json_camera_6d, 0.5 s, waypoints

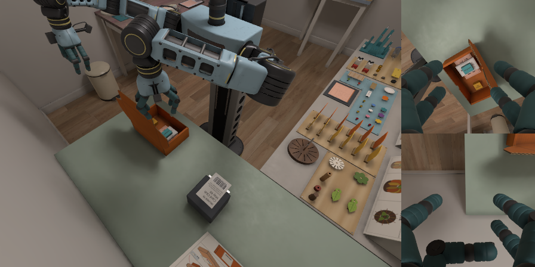R -463 -260 709, -10 66 75, 74 55 -39, 58, tips 19 -37 131, 19 37 131, -19 37 131, -19 20 93. L -125 -76 578, 0 59 81, -96 24 -17, 58, tips 19 37 130, 19 -37 131, -19 -37 131, -19 37 131. Base. Camera 752, 0 -59 -81
{"right": {"position": [-0.463, -0.260, 0.709], "rotation": [0.665, -0.514, 0.541, 0.740, 0.548, -0.390], "gripper": 0.058, "thumb": [0.019, -0.037, 0.131], "index": [0.019, 0.037, 0.131], "middle": [-0.019, 0.037, 0.131], "ring": [-0.019, 0.020, 0.093]}, "left": {"position": [-0.125, -0.076, 0.578], "rotation": [0.293, 0.772, -0.565, -0.956, 0.236, -0.173], "gripper": 0.058, "thumb": [0.019, 0.037, 0.130], "index": [0.019, -0.037, 0.131], "middle": [-0.019, -0.037, 0.131], "ring": [-0.019, 0.037, 0.131]}, "base": [0.000, 0.000, 0.000]}

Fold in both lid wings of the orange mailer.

{"right": {"position": [-0.460, -0.270, 0.712], "rotation": [0.665, -0.508, 0.548, 0.740, 0.545, -0.393], "gripper": 0.058, "thumb": [0.019, -0.037, 0.131], "index": [0.019, 0.037, 0.131], "middle": [-0.019, 0.037, 0.131], "ring": [-0.019, 0.020, 0.093]}, "left": {"position": [-0.122, -0.086, 0.580], "rotation": [0.293, 0.772, -0.565, -0.956, 0.230, -0.181], "gripper": 0.058, "thumb": [0.019, 0.037, 0.130], "index": [0.019, -0.038, 0.131], "middle": [-0.019, -0.037, 0.131], "ring": [-0.019, 0.038, 0.131]}, "base": [-0.076, -0.037, 0.009]}
